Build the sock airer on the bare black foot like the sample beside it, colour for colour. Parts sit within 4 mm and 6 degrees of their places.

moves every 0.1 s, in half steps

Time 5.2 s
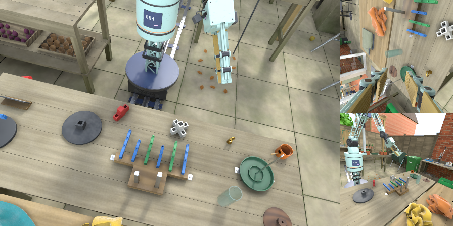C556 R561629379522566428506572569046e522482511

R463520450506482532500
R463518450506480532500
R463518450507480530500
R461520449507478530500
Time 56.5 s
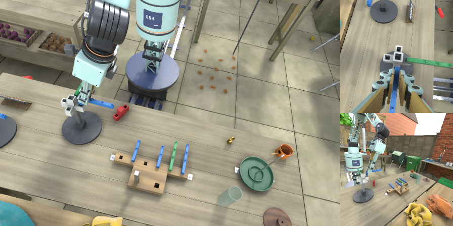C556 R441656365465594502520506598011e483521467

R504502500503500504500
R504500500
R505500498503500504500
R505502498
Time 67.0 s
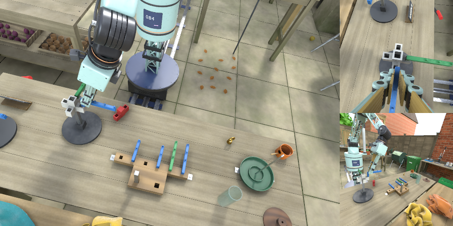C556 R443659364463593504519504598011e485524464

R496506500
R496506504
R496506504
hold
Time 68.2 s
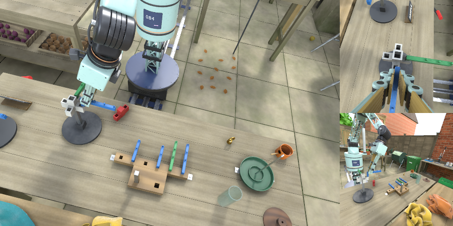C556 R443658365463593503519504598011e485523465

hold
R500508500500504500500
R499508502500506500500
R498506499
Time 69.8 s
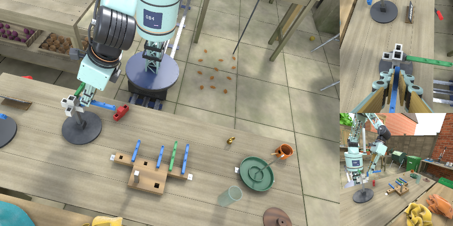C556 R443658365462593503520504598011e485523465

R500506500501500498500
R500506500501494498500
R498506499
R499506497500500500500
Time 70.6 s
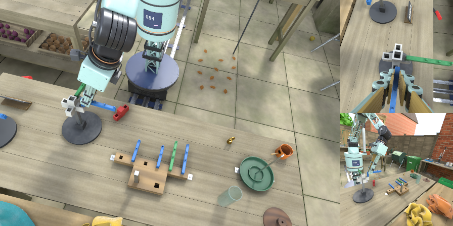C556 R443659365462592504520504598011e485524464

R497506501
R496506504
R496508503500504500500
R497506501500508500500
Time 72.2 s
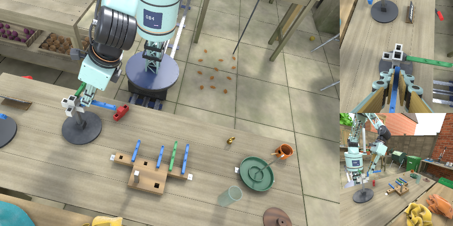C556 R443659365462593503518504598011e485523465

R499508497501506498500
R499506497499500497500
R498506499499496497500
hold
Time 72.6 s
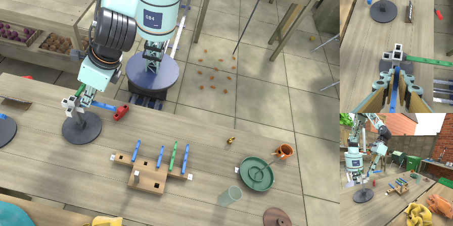C556 R443659365462593504519504598011e485523465

hold
hold
hold
R498506499500498500500
hold
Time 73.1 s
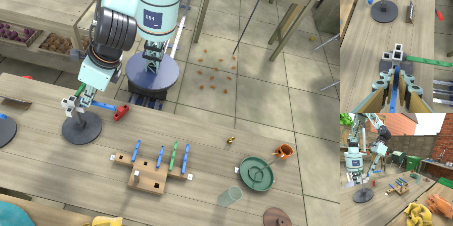C556 R443659365462592503518504598011e485523465

R497506496500500500500
R496506498499506497500
R496506498499508497500
R495506502499502497500
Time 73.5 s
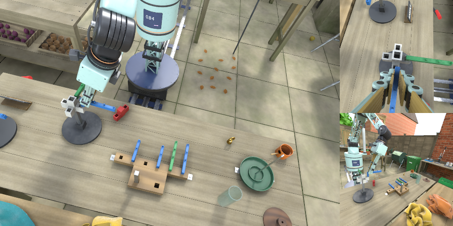C556 R443658364463593504521504598011e485524464

R495508502500494500500
R496506503500492500500
hold
R496506503501504498500
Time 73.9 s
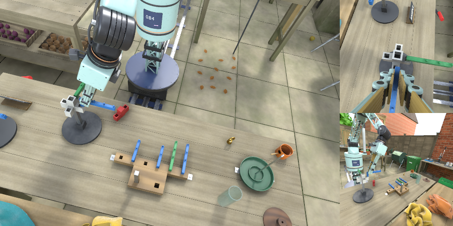C556 R442658365462593503518504598011e485523465

R496506503499508497500
hold
R501508503500496500500
R501508503502492501500
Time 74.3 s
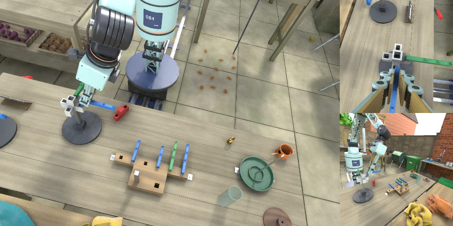C556 R442658365463593503519504598011e485523465

R501506503
R498506504501504498500
R499506502501508498500
R499506502500506500500
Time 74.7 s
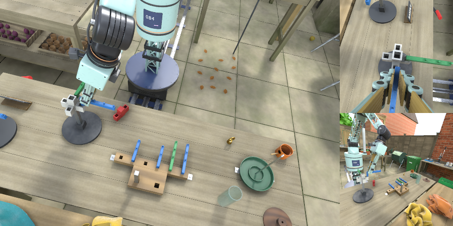C556 R442658365463593504521504598011e485523465

hold
hold
hold
R500506500501500498500
R498506499503498499500
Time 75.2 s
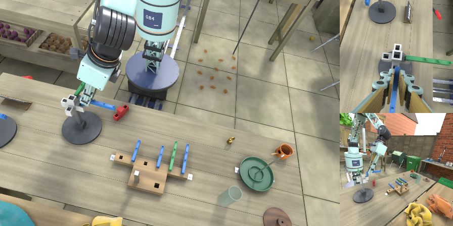C556 R443658366462593504521504598011e485523465

R496504498503496499500
R496502500504498497500
R496502500504500497500
R496502500505500498500
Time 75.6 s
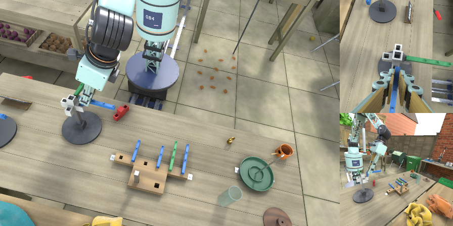C556 R442658365463593505519502598011e484524464

hold
R496502498504500500500
R496500500
R496500500503500499500
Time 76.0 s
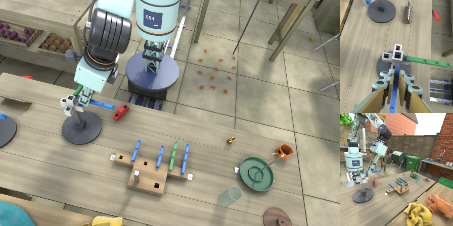C556 R442658365464593508519499598011e484526463

R497498501503500499500
R496498498504500500500
R496498498504500500500
R496504498
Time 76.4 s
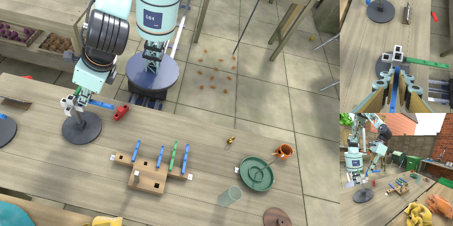C556 R441658365464593510519496598011e483528462

R498508499
R500510500
R500514500
R497516501
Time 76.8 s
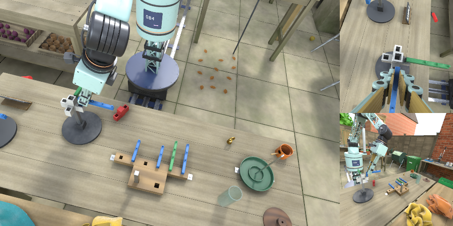C556 R441658365464593510519497598011e483528461

R497500501
hold
hold
hold
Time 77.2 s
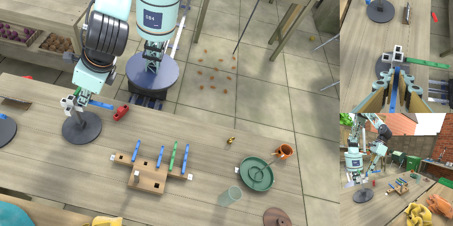C556 R441658365464593510519496598011e483528462

R500502500
hold
R500500500
R500496500
R500494500
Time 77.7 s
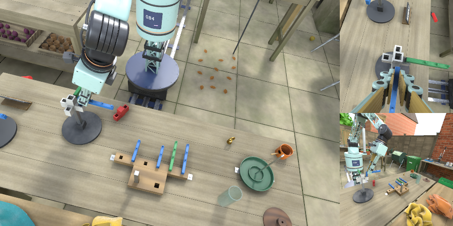C556 R441658365464593511519496598011e483528462

R500494500
hold
hold
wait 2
R499498502498500499500
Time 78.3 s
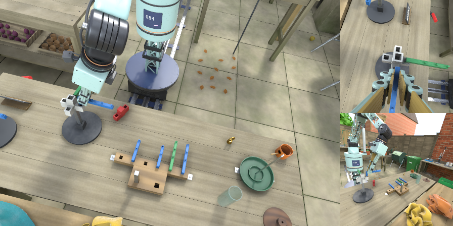C556 R441657365464593510519496598011e483528462

R499498502496500498500
R499498502496500500500
R500500500496500500500
hold
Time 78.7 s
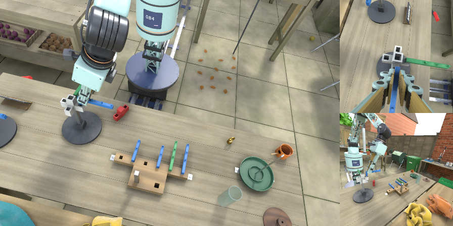C556 R441657365464593508519499598011e483525463

R498498499496500498500
R498498499496500498500
R497498501496500498500
R499498502496500500500
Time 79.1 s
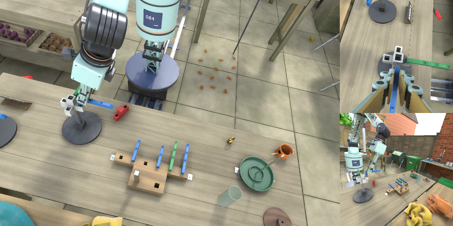C556 R440657365465594506519501598011e483524464

R499500502496500500500
R500498500496500500500
hold
R499500502498500499500
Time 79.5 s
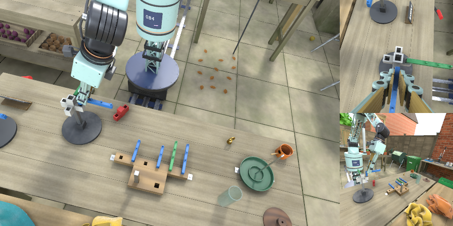C556 R440656365465594503519504598011e483522466

R498502499498500499500
R498506499
R500508500498500499500
R500510500
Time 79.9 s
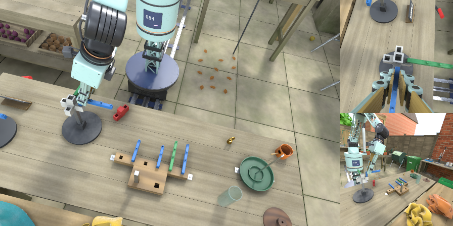C556 R440658365465594502519505598011e482522466

R500508500
R500510500
R500512500
R500512500
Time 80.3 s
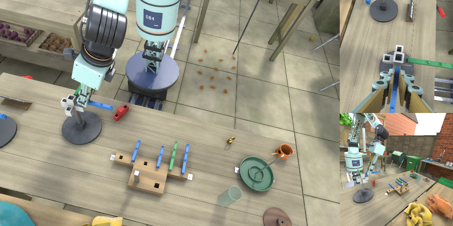C556 R440660365465594502519505598011e482522466

R500510500
R500510500
R500510500
R500512500
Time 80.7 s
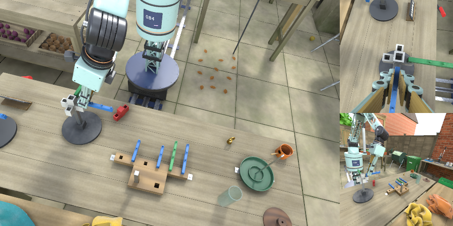C556 R440662365465594502519505598011e482523465

R500510500
R500510500
R500508500
hold
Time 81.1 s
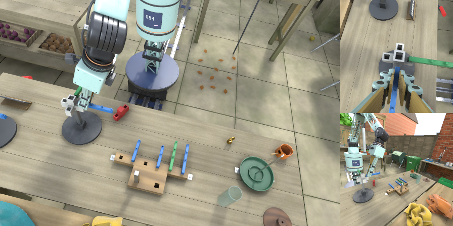C556 R440664365465594502519505598011e482524464

hold
R500500500500500500520
hold
hold
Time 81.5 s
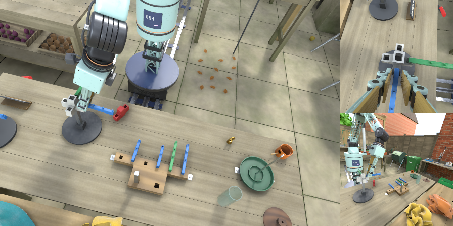C556 R440664365465594502519505598025e482525464

hold
R500498500
R504484500
R514466498
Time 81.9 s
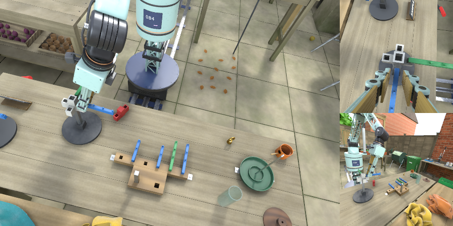C556 R440662365465594502519505598031e482524465

R539448493500496500500
R562444484500490500500
R582454476502480501500
R591468472502470501500
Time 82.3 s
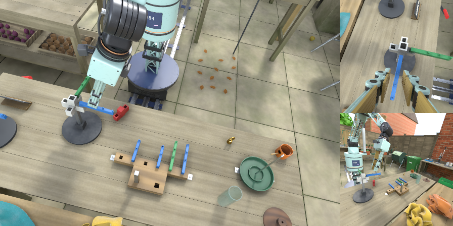C556 R454651362465594498509505599031e489519468

R594482469503464499500
R591486470503462499500
R592490468501462498500
R592494468501462498500
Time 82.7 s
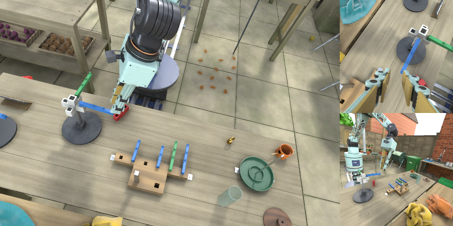C556 R471649356466594492485503599031e499517469

R592496468501462498500
R592498468499460497500
R592498468499460497500
R592500468499462497500
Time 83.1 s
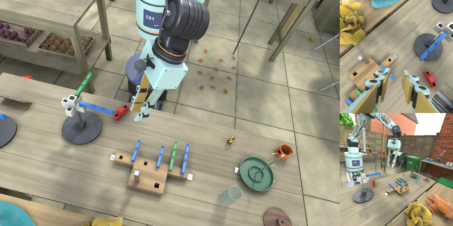C556 R493648349470594483455502589031e508517469

R593504467499462497500
R592506468500462500500
R590510469498462499500
R591520467499462497500
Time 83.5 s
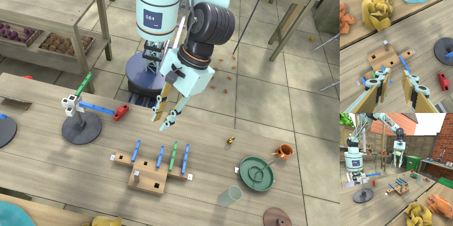C556 R512650342475594476433501574031e516519468

R586530467499460497500
R584538467499460497500
R574550468498462499500
R566562471498462499500
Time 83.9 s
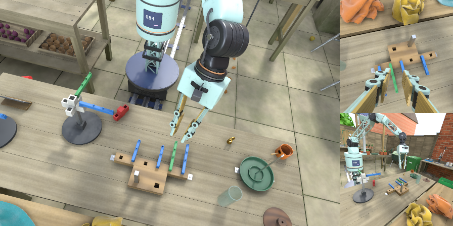C556 R529659336482594471415500553031e523526465

R558574474499460497500
R546582476499462497500
R534592477499462497500
R527598482498466499500
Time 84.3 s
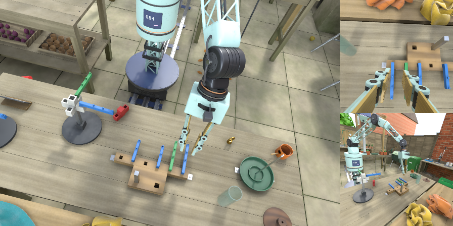C556 R539676331490594468404499527031e526536459

R514594485496476498500
R507580490497486496500
R498558495
R497536496
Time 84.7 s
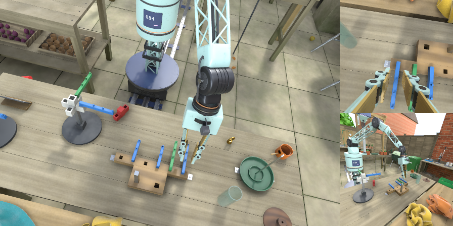C556 R540691329494594467402500519031e526545453

R498516499
hold
hold
hold
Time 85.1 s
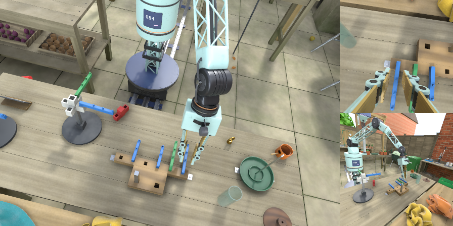C556 R540692329495594467402501519031e526546453

R496512494
R496524487499502502500
R493540478
R494544477499502502500
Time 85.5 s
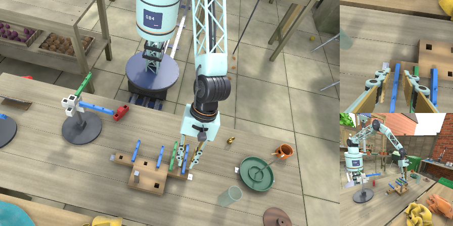C556 R539697326493594467402500520031e526551450

R493538483
R498526490
R500514496
R500510496
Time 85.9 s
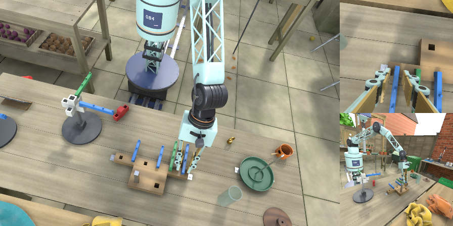C556 R539702324493594467402500520031e526557448

hold
hold
hold
R498502499500500500490
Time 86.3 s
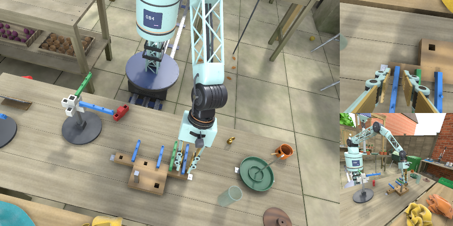C556 R539703323493594466402500520031e526557448

R498502499500500500490
R500502500500500500490
R500500500499500502479
hold
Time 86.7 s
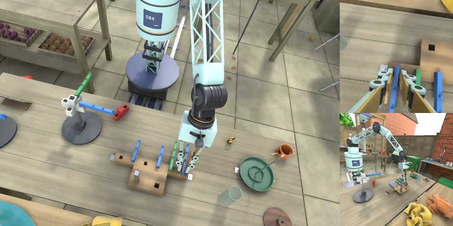C556 R538703323493594466402500520013e526557448

R500502500500500500500
hold
hold
R500498500
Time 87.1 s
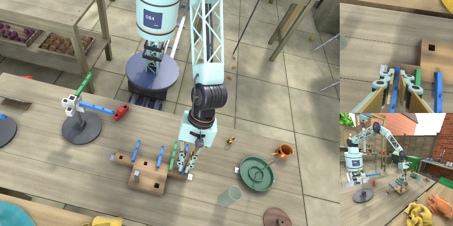C556 R538703323493594466402500520011e526557448

R500484500
R500466500
R500444500
R500436500
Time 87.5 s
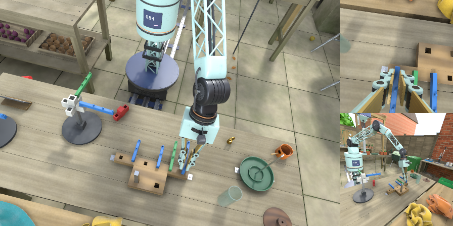C556 R538695323493594466402500520011e526553449

R500440500
R500452500
R500474500
hold
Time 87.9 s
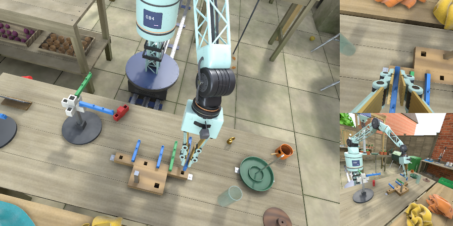C556 R538687324493594466402500520011e526547452

hold
R497482501
R492458503500498500500
R472434511500490500500
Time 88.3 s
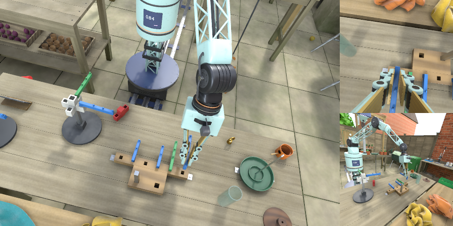C556 R537681324493594466402500519011e525545453

R452426518502482501500
R430426527504472500500
R416432533506464501500
R405444537506460501500
